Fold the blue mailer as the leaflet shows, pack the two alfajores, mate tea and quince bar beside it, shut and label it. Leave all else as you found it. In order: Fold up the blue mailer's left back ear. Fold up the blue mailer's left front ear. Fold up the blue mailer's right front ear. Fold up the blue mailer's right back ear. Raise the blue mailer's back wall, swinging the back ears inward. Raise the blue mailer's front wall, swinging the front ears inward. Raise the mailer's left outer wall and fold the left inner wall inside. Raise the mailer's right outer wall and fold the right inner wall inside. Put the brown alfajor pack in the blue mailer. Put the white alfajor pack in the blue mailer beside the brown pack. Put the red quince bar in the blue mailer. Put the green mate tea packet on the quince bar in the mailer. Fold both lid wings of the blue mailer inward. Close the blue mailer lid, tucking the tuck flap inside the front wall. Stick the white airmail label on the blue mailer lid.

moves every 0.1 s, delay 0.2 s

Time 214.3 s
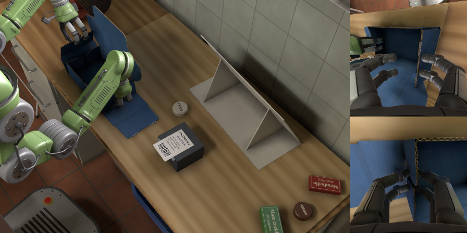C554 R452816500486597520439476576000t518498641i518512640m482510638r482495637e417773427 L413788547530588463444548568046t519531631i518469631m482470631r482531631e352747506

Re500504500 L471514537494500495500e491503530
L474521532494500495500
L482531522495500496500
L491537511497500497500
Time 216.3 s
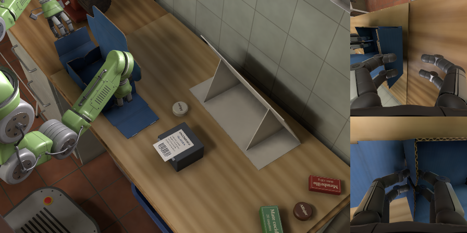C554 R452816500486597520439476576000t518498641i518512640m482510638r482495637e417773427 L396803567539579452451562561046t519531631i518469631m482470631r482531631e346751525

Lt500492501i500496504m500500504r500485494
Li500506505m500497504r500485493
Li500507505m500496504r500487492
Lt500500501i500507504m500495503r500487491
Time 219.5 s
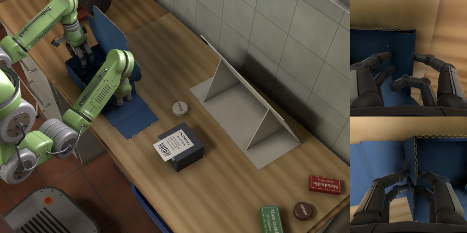C554 R451816500485597519439476576000t518497641i518512641m482509639r482494638e417772427 L414808543507599491437511577043t518517635i518458640m482462645r482478597e354761496

Lt500498504m500503501
Lt499496504m500507502r500500501
Lt499489502i500507504m500510503
Lt499481496m500511502
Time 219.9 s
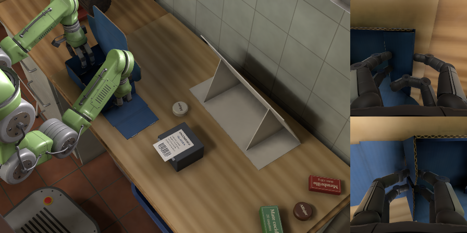C554 R451816500485597519439476576000t518497641i518512641m482509639r482494638e417772427 L414809543507599492437511577041t519515634i518458640m482456646r482478597e354761496

Lt500476490i500515499m500513500
Lt501479489i500518496m500512498r500500499
Lt501488492i500518496m500506497
Lt501497496i500517495m500498497
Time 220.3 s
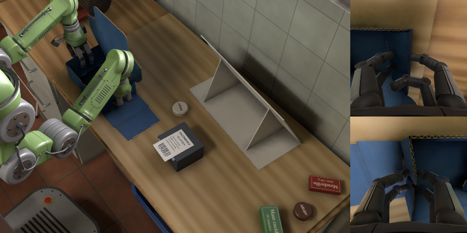C554 R451816500485597518439476576000t518497641i518511641m482509639r482494639e417772427 L413808543506599492438510577025t518505637i518465644m482461649r482478598e354761496

Lt500505498i500517494m500491497r500501502
Lt500511499i500517494m500491500r500500503
Lt499511499i500516493m500495501r500500503
Lt499500504i500516493r500500501
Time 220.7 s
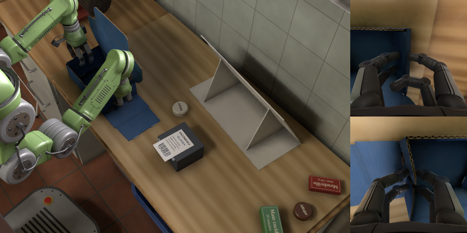C554 R452816499485597518439476576000t518496641i518511641m482509639r482494639e417772427 L414809543507599492437511577013t519508636i518478640m482462645r482479597e354761496

Lt499490503i500515492m500500501r500500499
Lt500484501i500515491r500500498
Lt500480496i500515492r500500499
Lt501477489
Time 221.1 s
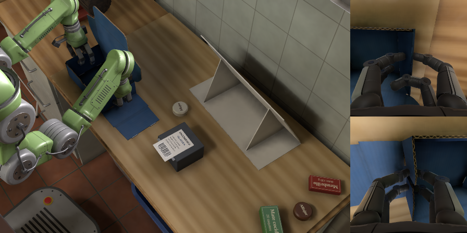C554 R451816500485597519439476576000t518497641i518511641m482509639r482494639e417772427 L414808543507599492437510577010t518513639i518487636m482459646r482478598e354761496

Lt501480490i500516491
hold
hold
hold
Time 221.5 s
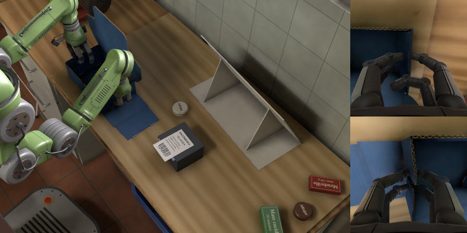C554 R451816500485597518439476576000t518497641i518511641m482509639r482494639e417772427 L414808543506599492437510577008t519509641i518484637m482459646r482478597e354761497

hold
L501505497
L501509497
L501513497
L501517496
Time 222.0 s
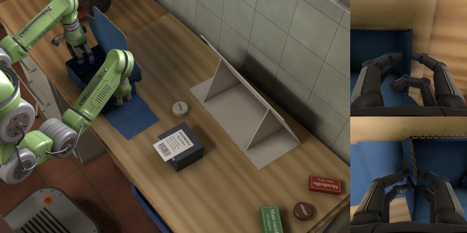C554 R451816500485597518439476576000t518497641i518511641m482509639r482494639e417772427 L413808543507599492438510577008t519508641i518484637m482459646r482478597e354761497

L501520496t500503500
L501524496t499506498
L501527496t499509499r500501504
L500528497t499507498r500503510
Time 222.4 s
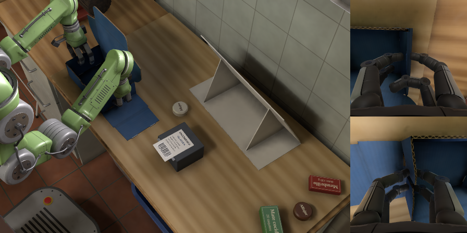C554 R451816499485597519439476576000t518497641i518511641m482508639r482494639e417772428 L414810543508599492438511577009t519511639i518486633m482459646r482477591e354762497

L499525498t500501497r500506514
L498524498t500495499r500506513
hold
hold
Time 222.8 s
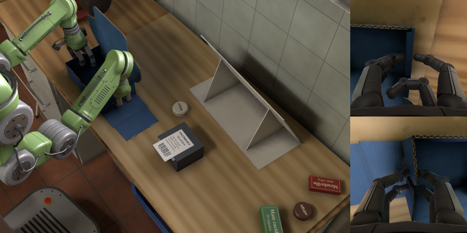C554 R451816499485597519439476576000t518497641i518511641m482508639r482494639e417772428 L414812543510599494437511577008t518516636i518492632m482459646r482477585e353764496

Lt501493502r500503511
Lt501488500r500505513
Lt502484498
Rt500483501i500508498m500509500r500489501 Lt501481493
Rt500486499m500508499r500490501 Lt501480489r500504513
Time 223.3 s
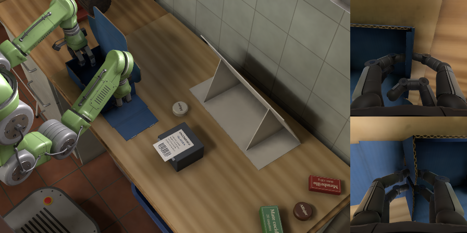C554 R451816499485597519439476576000t518497641i518511641m482508639r482494639e417772428 L414812543510599494437511577004t519511639i518491631m482459646r482479583e354764496

Rt500488497i500508498m500508498r500490500 Lt500482490
Rt500483501i500514502m500513502r500486503
Rt500486505i500513505m500516505r500482505 L499522496
Ri500508504m500510504r500488504
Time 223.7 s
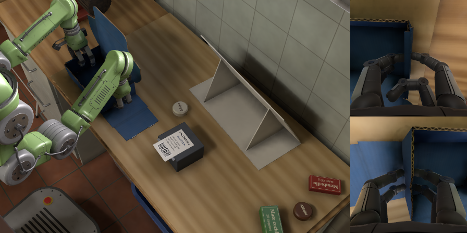C554 R451816499485597519439476576020t518483640i518519639m482516638r482484639e417773427 L414812544509599495438510578004t519509639i518489632m482459646r482478582e354764496

Rt500497504i500503504m500505504r500493504
Rt500499502i500502503m500502503r500497503
Ri500502503m500502503
Rm500503502
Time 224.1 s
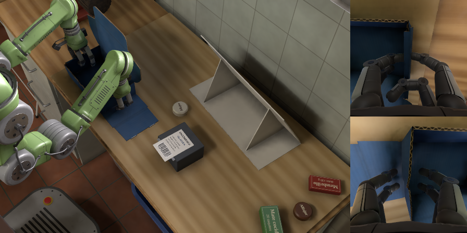C554 R451816499485597519439476576046t518469646i518531646m482530645r482468646e417773427 L414812544509599495438510578004t519509639i518489632m482459646r482478582e354764496

Rm500502502
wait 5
R503501501
hold
hold
R501502502
R501499502t500490496i500510496m500510496r500491496 L499521496
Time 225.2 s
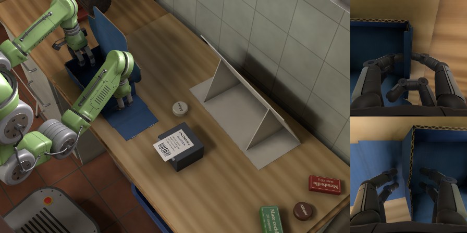C554 R451816499485597519439476576046t518469646i518531646m482531647r482468646e417773427 L414812544509599495438510578004t519509639i518489632m482459646r482478582e354764496

R502485502t500494491i500504489m500504489r500496489 L499518496e500508500
R502470501t500500487i500499485m500499485r500502485 L499513496e501508500
R502463500t500508492i500500499m500499499r500500499e502488502 L499509496e501503500
R504466496t500511498i500487498m500487498r500513498 L499506496
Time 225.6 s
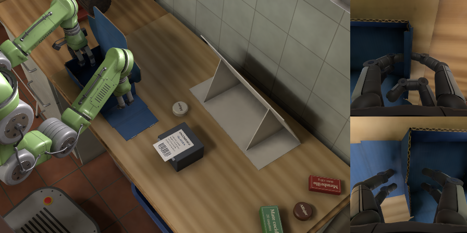C554 R451811499485597519439476576056t518463640i518535639m482535640r482465640e417771428 L414812544508599494438510578004t519509639i518489632m482459646r482478582e354764496

R512478487499499500500t500497502i500498496m500498496r500502496e504484499 L499505496e500502500
R520490477498499499500t500495499i500500493m500501493r500500493
R525503469498500499500t500497494i500504495m500505495r500495495
R526513467498500499500t500502495r500497498
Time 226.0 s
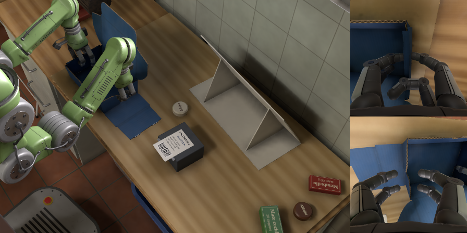C554 R456799494485597518439477576046t518467636i518528632m482529633r482472632e419764427 L414811543508599493438510578004t519509640i518489634m482459646r482479585e354765496

R526521468m500500499e502509488
R525527469e502512489
R525530469 Le500499500
R522529472
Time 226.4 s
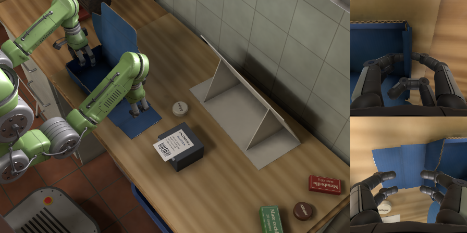C554 R468807481486598516439478576046t518469631i518530630m482531631r482469631e420767422 L415811543508599493438510578004t519509640i518489634m482459646r482479585e354765496

R513524483
R504522494
R499520500
R498518502
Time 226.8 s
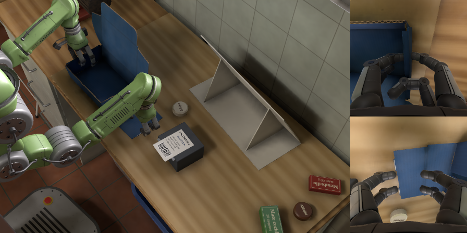C554 R474819473486598516439478576046t518469631i518530630m482531631r482469630e421773420 L415811543508599493438510578004t519509640i518489634m482459646r482479585e354764496

R496511503
R494506506
R492505508
R491505509t501499503
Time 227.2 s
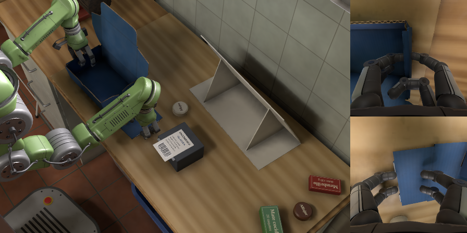C554 R474822474487598515438480576046t518469629i518530630m482531631r482469630e421774420 L414811543508599493438510578004t519509640i518489634m482459646r482479586e354764496

hold
Rr500504500
Rt500500503r500506500
Rr500507500
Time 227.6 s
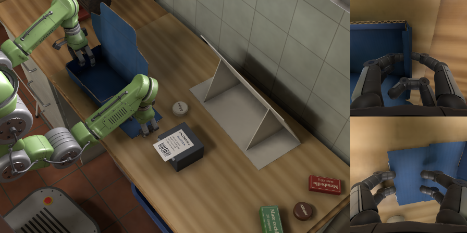C554 R473822475487598515438481576046t519469629i518530630m482531631r482464630e420774421 L414811543508599493438510578004t519509640i518489634m482459646r482479586e354764496

R495505502r500508500
R494498503t500500504r500508500
R494489504r500509499
R493482506r500511498
R492479508t500501499i500497499m500496499r500510498
R490480511t500504497i500492498m500492497r500515497
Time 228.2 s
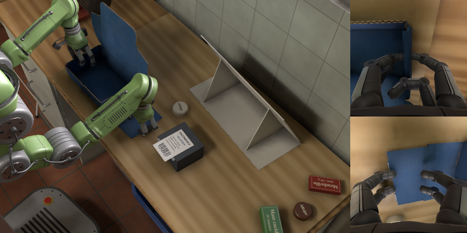C554 R472820476487598515438480576046t519469633i518530630m482531631r482463633e420773421 L414811543507600494438510578004t519509640i518489634m482459646r482479586e354764496

R489482513t500502497i500494498m500494498r500513497
R487485515t500498499i500503501m500503501r500510498
R485488517t500497500r500512497 Lt499501499r500501509
R483491519r500515497 Lt499501497r500502511
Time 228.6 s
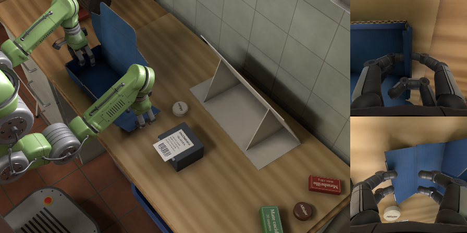C554 R469811479487598515439480577037t519472630i518525629m482525629r482459633e420768422 L414811543507600494438510578004t519509640i518489634m482459646r482479586e354764496

R485493517r500519497 Lt498503497r500504512
R496495503r500520497 Lr500505512
R510497487r500520497 Lt499497496i500511493r500505512
R520504476r500502500 Lt501492494i500512492
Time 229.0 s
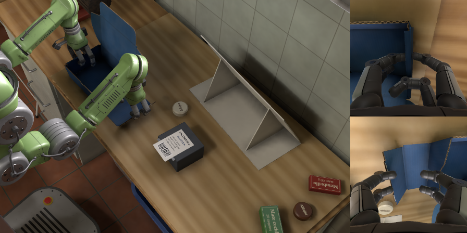C554 R465806484488598515439481577044t519470630i518530631m482530631r482460630e420766424 L414811543508599493437510577006t518514640i518491634m482459646r482480588e354764496

R521516474r500495502
R516526479r500493503 Lt501495502r500499506
R510530487r500495502 Lt502490501i500512492
R504533494 Lt502485498
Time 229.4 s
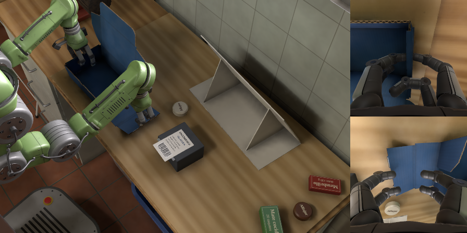C554 R472809476486598516438479576046t519469631i518531631m482531631r482474629e421767421 L414811543508599493437510577005t518513637i518492634m482459646r482480589e354764496

R500531500 Lt502482493r500500507
R494519507e496513500 Lt501482490r500501509e501500501
R489506512 Lt500485492r500504512
R490504509
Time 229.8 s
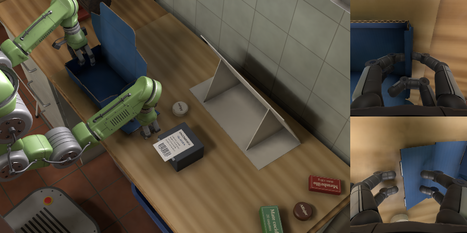C554 R474822473486598516438479576046t519469631i518531631m482531631r482469631e421774420 L414811543508599493437510577004t519510640i518490634m482459646r482478588e354764496

hold
R497504501r500499501
hold
R497503502t499500502
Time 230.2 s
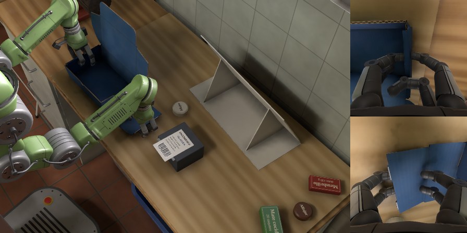C554 R472823476487598515438480576046t519469630i518531631m482531631r482469630e420775420 L414811543508599494438510578004t519509640i518489635m482459646r482477589e354764496

R493499506
R490494510r500500502
R491486510
R492477510t501500500r500501500
R491471511t501500499
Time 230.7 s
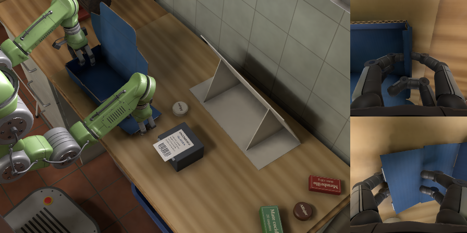C554 R470822478486598515438480576046t518469632i518531631m482531631r482468631e419774421 L414811543508600494438510578004t519509640i518489635m482459646r482477589e354764496

R489469513
R487470516
R485472518501500501500t500501499
R483474520502500502500
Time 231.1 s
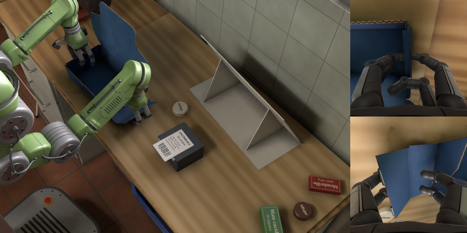C554 R466810483486598516438479576047t519468631i518531631m482531631r482469631e419769423 L414811543508600494438510578004t519509640i518489635m482459646r482477589e354764496

R482476521502500502500t500502499r500500499
R481481523503500502500
R480486525504500503500
R478490527504500504500
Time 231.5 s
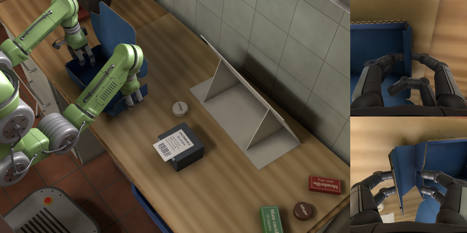C554 R458798492485597518439476575047t519468631i518531631m482531631r482469631e419761427 L414811543508599494438510578004t519509640i518489635m482459646r482477590e354764496

R478494528504500504500
R478501528505500504500
R478507526506500504500t499502500
R479513525506500504500
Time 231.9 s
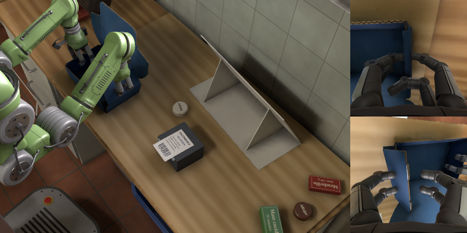C554 R450794503481595523440470574046t519469630i518531631m482531631r482469630e419760430 L414811543508600494438510578004t519509640i518489635m482459646r482477590e354764496

R481516523506500504500
R488512514r500500501
R497503503502500502500t500499500
R508486490e504500497 Le501501501
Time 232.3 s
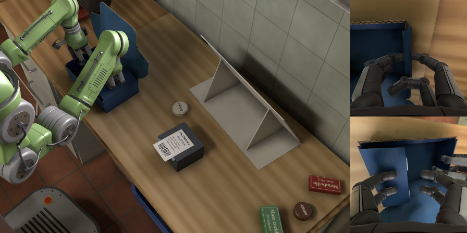C554 R440799514475592530442460571045t518470630i518531631m482531631r482469630e417764433 L414811543508600494438510578004t519509640i518489635m482459646r482477590e354764496

R517473479502500502500
R525473470503500502500t501499501
R529480464503500502500
R531489462503500503500
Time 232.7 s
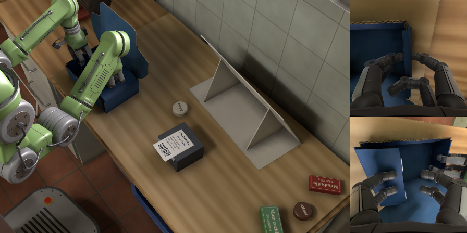C554 R443794511473591532443458571045t518470630i518531631m482531631r482469631e419763431 L414811543508599494438510578004t519509640i518489635m482459646r482477590e354764496

R532496460503500504500
R533503460504500504500
R532508460505500504500
R530514462506500505500
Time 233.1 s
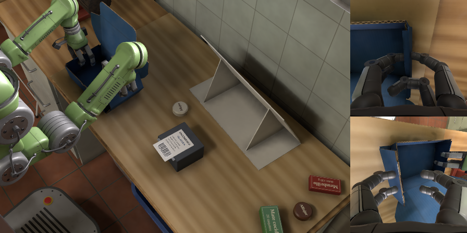C554 R456788496469588537445452568046t519469631i518531631m482531631r482469631e421759424 L414811543508599494438510578004t519509640i518489635m482459646r482477590e354764496

R526521466507500505500
R518531478505500504500
R509536489503500503500
R503525496
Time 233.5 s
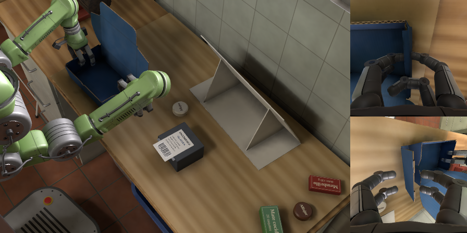C554 R469795479462580546449441562046t519469631i518531631m482531631r482469631e425762417 L414811543508599494438510578004t519509640i518489635m482459646r482477590e354764496

hold
hold
hold
hold
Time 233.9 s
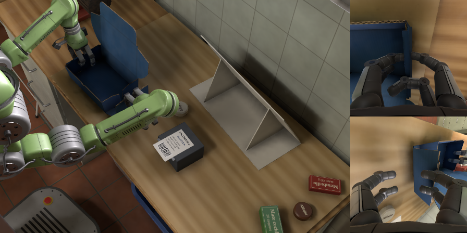C554 R471804477460579548451438561046t519469631i518531631m482531631r482469631e426766417 L414811543508600494438510578004t519509640i518489635m482459646r482477590e354764496

hold
R498500500
R497499500
R498499500
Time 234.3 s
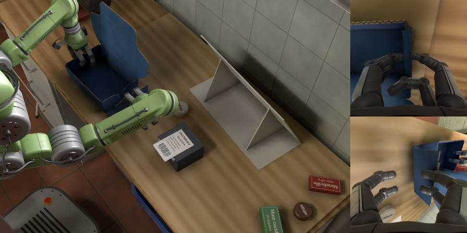C554 R471804477461579547451438561046t519469631i518531631m482531631r482469631e426766417 L414811543508600494438510578004t519509640i518489635m482459646r482477590e354764496

hold
hold
Rt500505504i500493504m500493504r500507504
Rt500519501
Rt500518501i500493504m500493504r500511500
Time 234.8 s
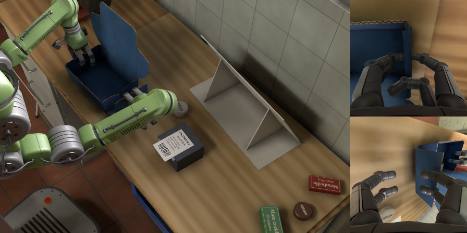C554 R470804477461579547450439561044t519470632i518530631m482530632r482470632e425766417 L414811543508599494438510578004t519509640i518489635m482459646r482477590e354764496

Rt500512500i500499504m500499504r500515494
Ri500502504m500502504r500515493
Rt500500501i500504504m500504504r500514492
Rt500499502i500504504m500505504r500513492
